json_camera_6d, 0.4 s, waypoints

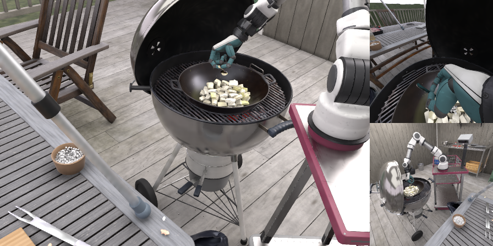R 136 -203 1394, -8 99 9, -93 -11 36, 0, tips 18 37 106, 20 52 108, 7 44 70, -10 41 61. Camera 1508, 5 -80 -60
{"arm": {"position": [0.136, -0.203, 1.394], "rotation": [-0.368, 0.050, -0.928, -0.926, -0.111, 0.361], "gripper": 0.000, "thumb": [0.018, 0.037, 0.106], "index": [0.020, 0.052, 0.108], "middle": [0.007, 0.044, 0.070], "ring": [-0.010, 0.041, 0.061]}}

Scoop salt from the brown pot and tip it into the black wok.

{"arm": {"position": [0.145, -0.226, 1.403], "rotation": [-0.245, -0.333, -0.910, -0.951, -0.102, 0.293], "gripper": 0.000, "thumb": [0.019, 0.042, 0.103], "index": [0.020, 0.050, 0.107], "middle": [0.006, 0.044, 0.069], "ring": [-0.010, 0.041, 0.061]}}
